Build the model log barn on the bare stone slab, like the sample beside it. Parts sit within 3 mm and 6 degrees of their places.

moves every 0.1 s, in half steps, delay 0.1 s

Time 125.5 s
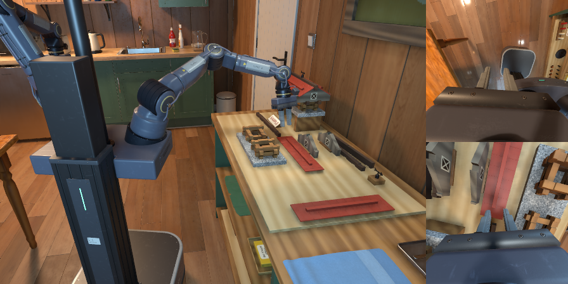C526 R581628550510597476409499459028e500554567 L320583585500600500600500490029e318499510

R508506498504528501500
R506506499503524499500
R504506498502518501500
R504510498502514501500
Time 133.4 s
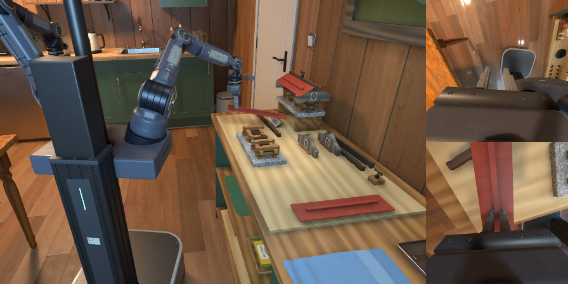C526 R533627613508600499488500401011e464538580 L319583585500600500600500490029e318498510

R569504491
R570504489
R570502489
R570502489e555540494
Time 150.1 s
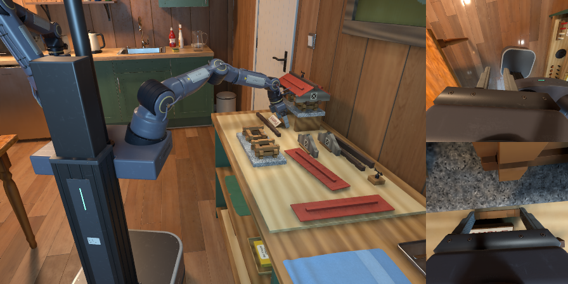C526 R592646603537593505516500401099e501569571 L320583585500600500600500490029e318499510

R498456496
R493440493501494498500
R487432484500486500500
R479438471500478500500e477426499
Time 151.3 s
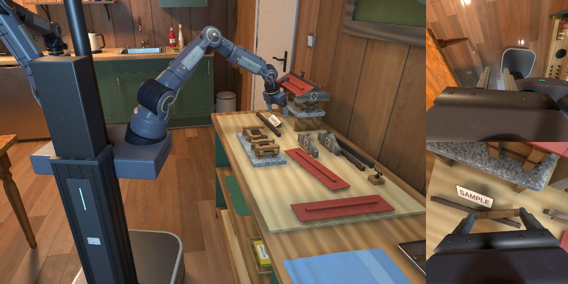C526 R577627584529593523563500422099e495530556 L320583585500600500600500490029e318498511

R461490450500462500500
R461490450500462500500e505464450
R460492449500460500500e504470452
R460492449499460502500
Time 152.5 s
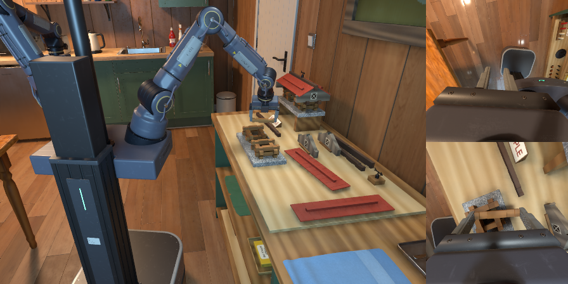C526 R553623554502593538600500495099e496514528 L320583585500600500600500490029e318499511

R471506464499474502500
R479512471500480500500
R482516476500484500500
R488520485500490500500
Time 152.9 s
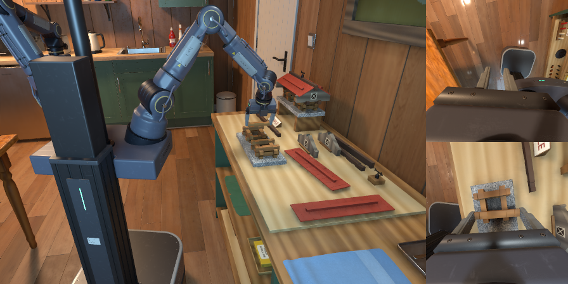C526 R548625547495593537599500513099e497514525 L320583585500600500600500490029e318499511

R494520491
R498518496500498500500
R498514499
R498508499
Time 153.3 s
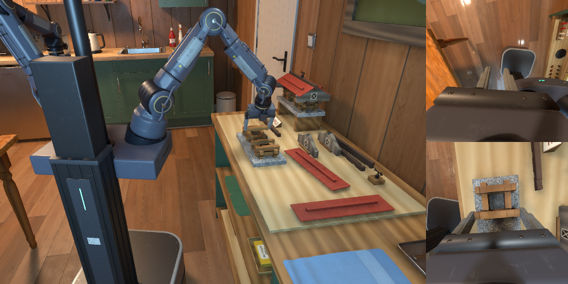C526 R547629545493593537599500516099e499516526 L320583585500600500600500490029e318499511

R498504499
R498504499
hold
R498502499
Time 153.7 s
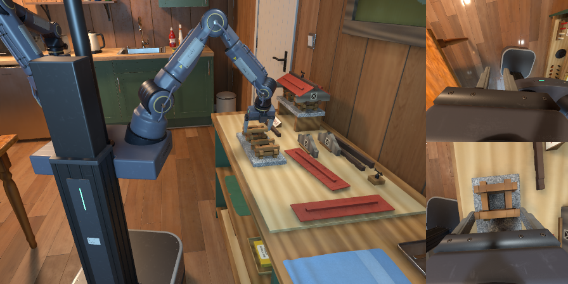C526 R547631545494593537599500516099e499517526 L320583585500600500600500490029e318499511

hold
hold
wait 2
R501506498
R501512498
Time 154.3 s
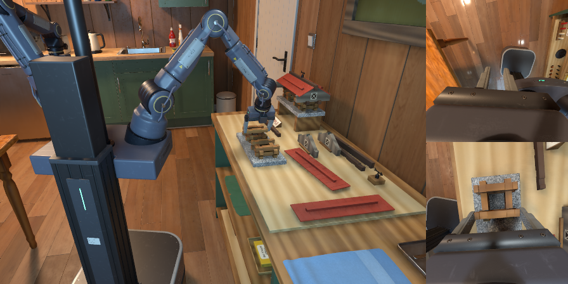C526 R547631545494593537599500516099e500517526 L320583585500600500600500490029e318499511

R498514499
R498510499
hold
hold
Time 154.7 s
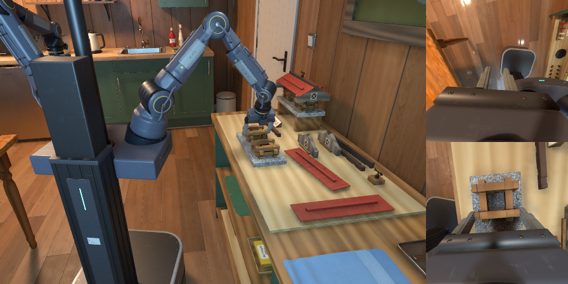C526 R547634545494593537599500516099e501519527 L320583585500600500600500490029e318499511

R498500499
hold
hold
R498500499500500500511
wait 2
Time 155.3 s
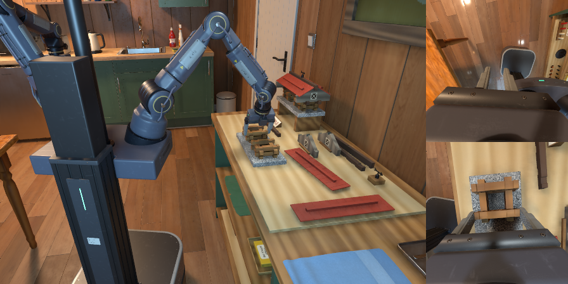C526 R547634545494593537599500516099e501519527 L319583585500600500600500490029e318499511

hold
hold
hold
R499488494
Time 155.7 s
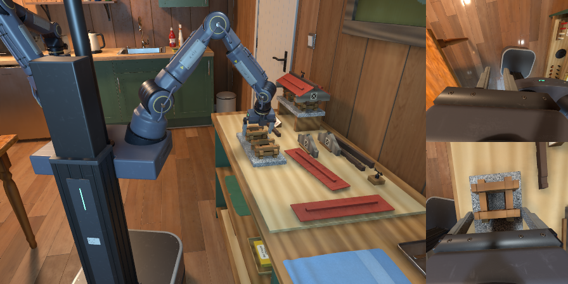C526 R547634545494593537599500516110e501519527 L320583585500600500600500490029e318499511

R501470488
R511460502496498499460
R530464530489498498460
R547476559481496497460e496516553
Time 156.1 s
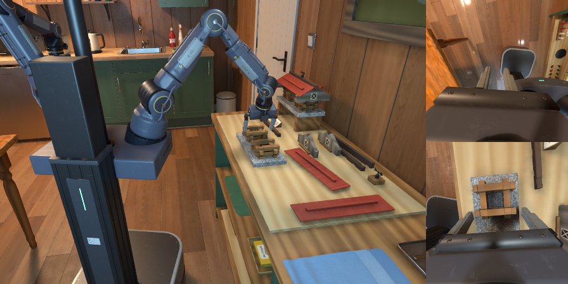C526 R550627547494594533599500517110e499516528 L319583584500600500600500490029e318499511

R561490575476496496500e504534573
R565496582475496495500e510548582
R568498585473496494460
R566502578476496493460
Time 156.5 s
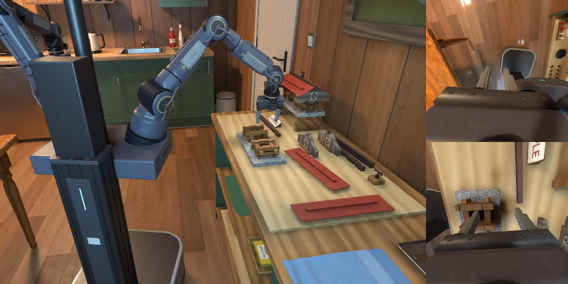C526 R563626563496599515598501520070e500526544 L320583585500600500600500490029e318499511

R558508571478498493462
R545514552482498495500
R532522538488498497500
R520526523492500497500
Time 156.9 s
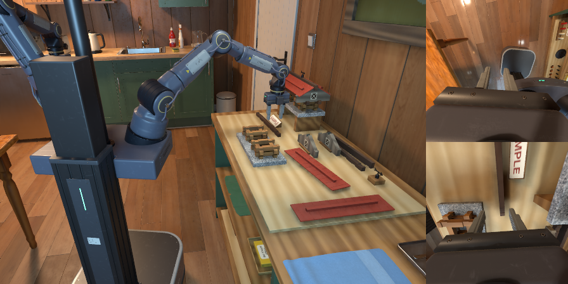C526 R573629576499600501598501522039e505541554 L320583585500600500600500490029e318499510

R509526511
R503522502
R501516498
R498512499
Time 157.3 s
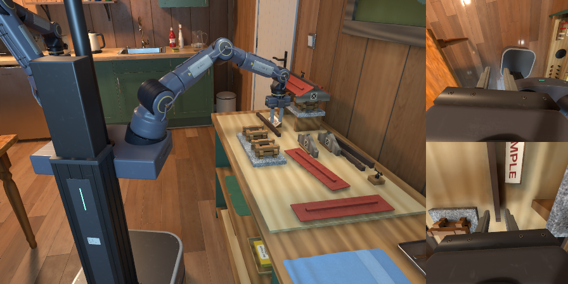C526 R575635577500600500598500521032e506546556 L320583585500600500600500490029e318499510

R498508499
R498504499
R498502499
hold
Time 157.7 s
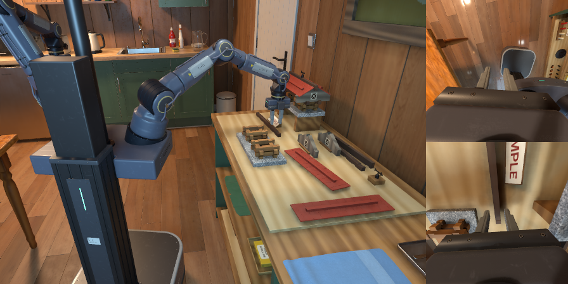C526 R575636578500600500598500522032e506546556 L320583585500600500600500490029e318499510

hold
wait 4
R497496498
hold
hold
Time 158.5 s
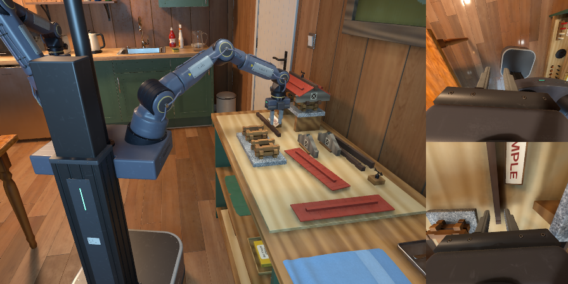C526 R575636577500600500598500522032e506546556 L320583585500600500600500490029e318499510

hold
R495502518
R489506541
R483512568
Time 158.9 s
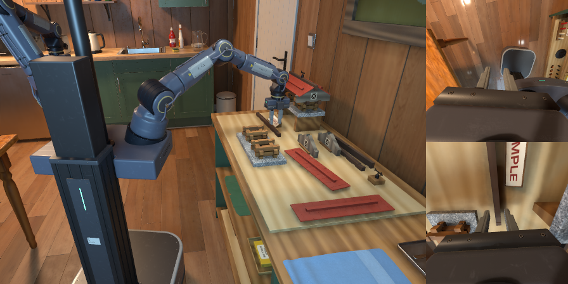C526 R574637582500600500598500522032e506548557 L320583585500600500600500490029e318499510

R478518582
R478524586
R480528576
R486532549
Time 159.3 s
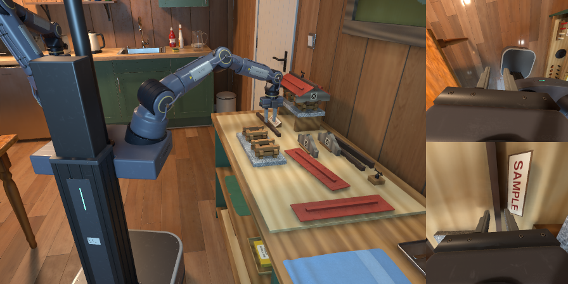C526 R570642599500600500598500522032e505558564 L320583585500600500600500490029e318499510

R493532522
R497522505
R499506502
hold
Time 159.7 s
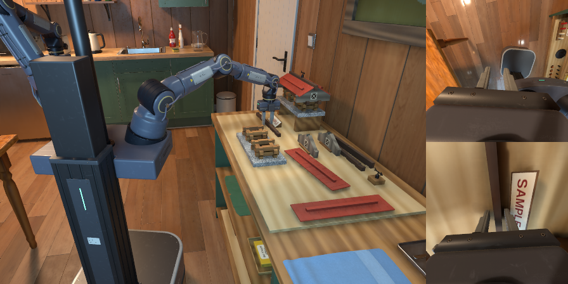C526 R569647602500600500598500522032e505562565 L320583585500600500600500490029e318499510

R498496499500500500468
hold
hold
hold
hold
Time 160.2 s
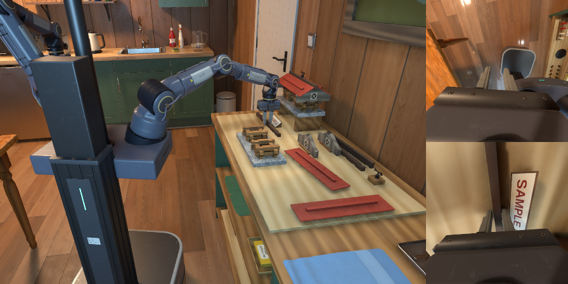C526 R569647602500600500598500522016e505562565 L320583585500600500600500490029e318499510

hold
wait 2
R499478497
R499456497
R497438491e487460498
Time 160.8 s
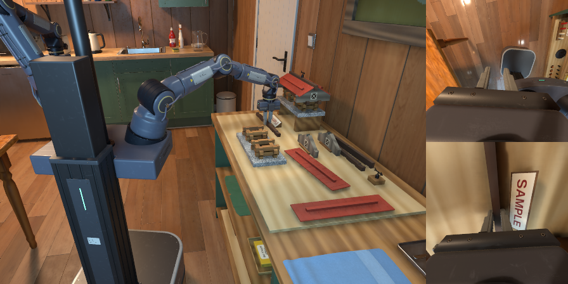C526 R569644602500600500598500521015e505560564 L320583585500600500600500490029e318499510

R493432478e483446496
R490436454e480428487
R487448431e476418479
R481464410500502500500
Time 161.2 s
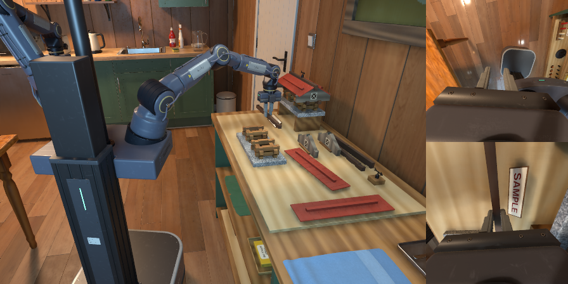C526 R568632596500600500598500522015e501545562 L320583585500600500600500490029e318499510

R479474399
R477482395500502500500
R478484393500504500500
R478484393
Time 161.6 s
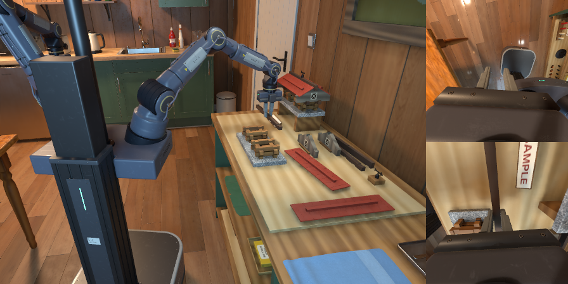C526 R564627575500600501598500520015e497530553 L320583585500600500600500490029e318498511

R479484392
R478484396500502500500e489460459
R479486402499504502500
R482490413
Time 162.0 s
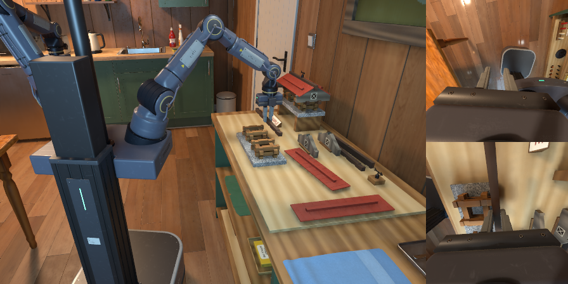C526 R560624553500600501598500518015e495521544 L320583585500600500600500490029e318499511

R486494428
R489498444498502499500
R490502454
R491506467
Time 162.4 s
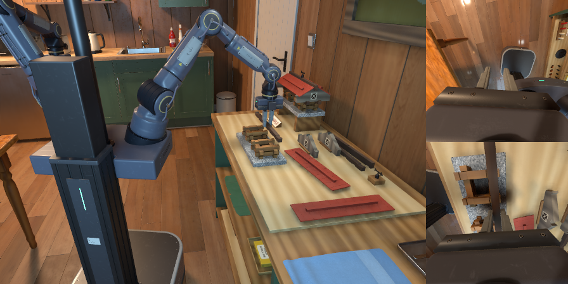C526 R557624539500600500599500517015e495517538 L320583585500600500600500490029e318499511

R496510478
R498512489
R498510496
R498508499
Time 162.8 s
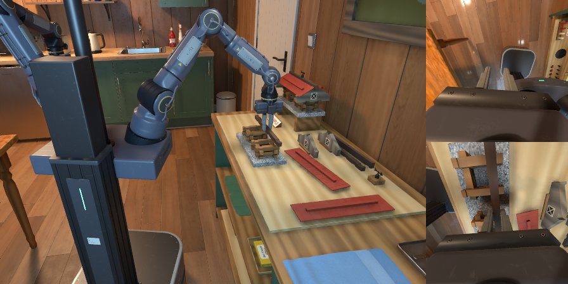C526 R556626535500600500599500517015e496518537 L320583585500600500600500490029e318499511

R498506499
R498504499
R498502499
hold
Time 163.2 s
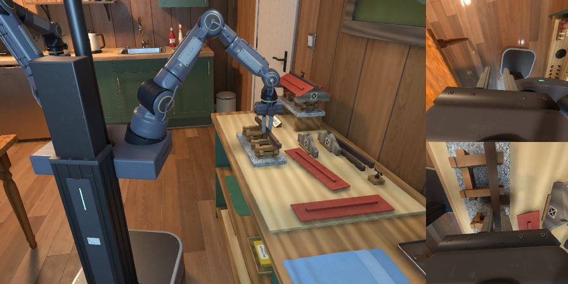C526 R556627535500600499599500516015e496518538 L320583585500600500600500490029e318499511

R498500499
hold
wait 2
R499506497
R499512497
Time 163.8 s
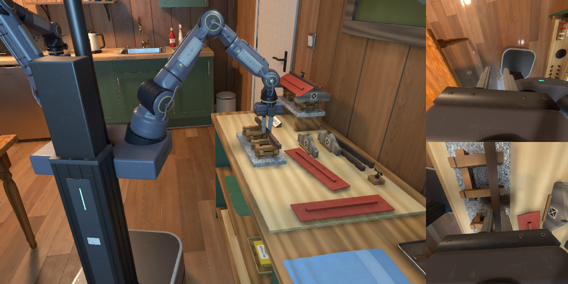C526 R556628535500600500599500516015e497519538 L320583585500600500600500490029e318499511

R498514499
R498512499
R498508499
R498504499
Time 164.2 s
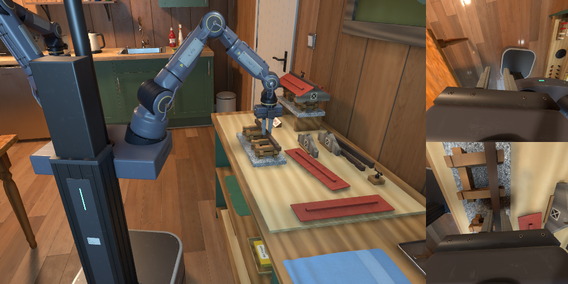C526 R556631535500600499599500516015e498520538 L320583585500600500600500490029e318499511

hold
hold
R498500499500500500514
hold
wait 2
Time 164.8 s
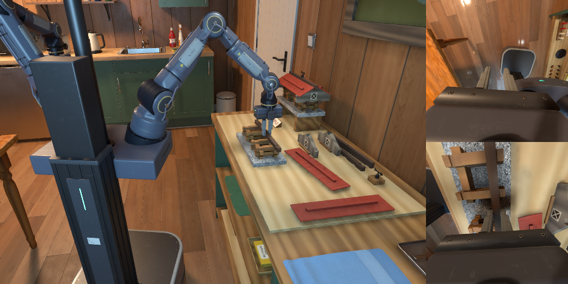C526 R556631535500600500599500516015e498520538 L320583585500600500600500490029e318499511

hold
hold
R499488497
R499470497
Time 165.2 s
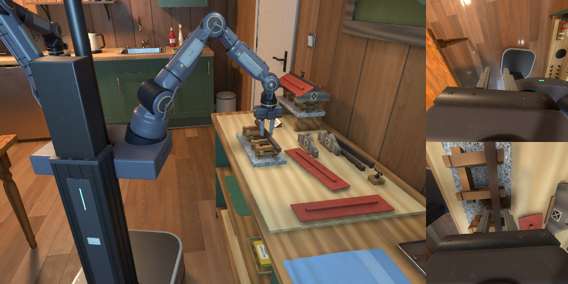C526 R556631535500600500599500516029e498520538 L320583585500600500600500490029e318499511

R499450497
R498436499
R498436499
R498444499
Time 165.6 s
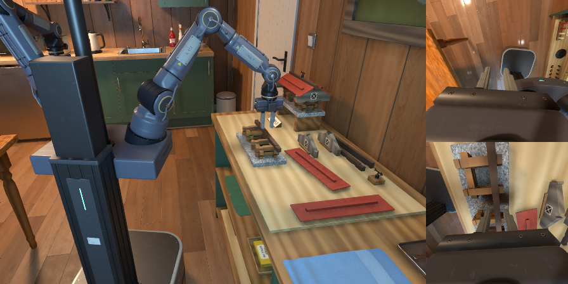C526 R556619535500600500599500517029e493514535 L319583585500600500600500490029e318499511

R499462497e485486494
R499480497e491494499
R498490499e496498499
Re498500499
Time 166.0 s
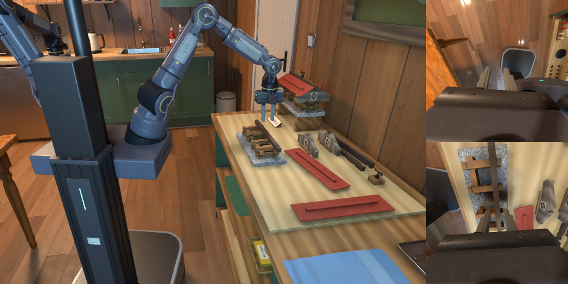C526 R556614535500600500599500516029e491512534 L320583585500600500600500490029e318499511

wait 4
R498500499
hold
hold
hold
B499498500
B494491500
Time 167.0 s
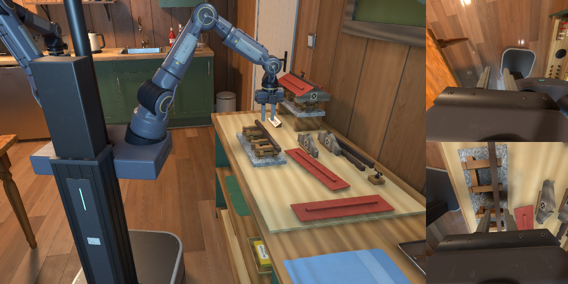C526 R556614535500600500599500516029e491513533 L320583585500600500600500490029e318499510

B487482500
B480471500
B475463500
B470455500
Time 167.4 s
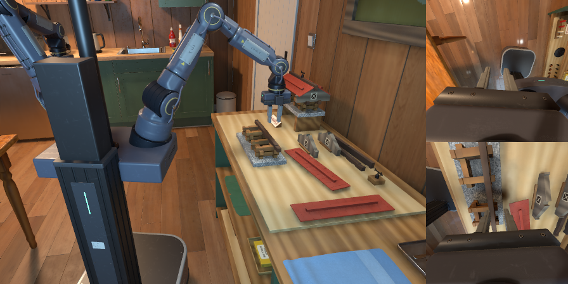C526 R566614526500600500599500516029e501512525 L329584576500600500600500490029e329499502

B467451501
B463446501
B462445500
B461444500
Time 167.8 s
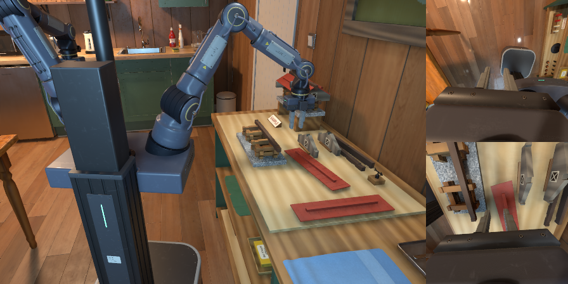C526 R587614510500600500599500517029e521513508 L350583559500600500600500490029e349499485

B464446500
B466449500
B470455500
B473461501
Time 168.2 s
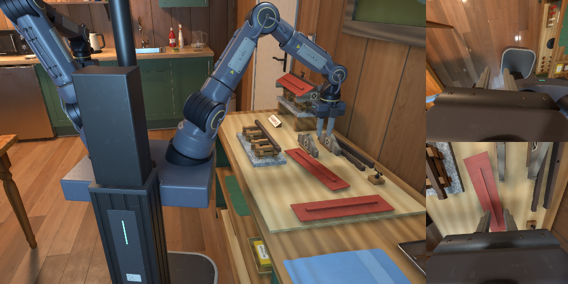C526 R607614493500600500599500517029e541513492 L371583542500600500600500490029e369499468

B480470500
B486480500
B493489500
hold
